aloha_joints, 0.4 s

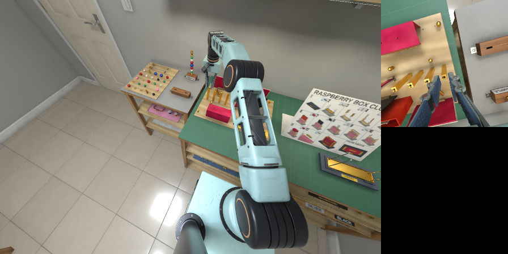R joints -25 69 8 36 -9 74 30, 658 322 140, 4 -1 -100, -1 100 -1, 22. Torso joints 400. Base. Camera -18 163 721, 48 21 -85, 40 -91 0
[-0.444, 1.203, 0.137, 0.621, -0.163, 1.289, 0.525, 0.16, 0.400, 0.000, 0.000, 0.000]

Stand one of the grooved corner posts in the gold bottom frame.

[-0.444, 1.224, 0.134, 0.635, -0.162, 1.254, 0.535, 0.16, 0.400, 0.000, 0.000, 0.000]
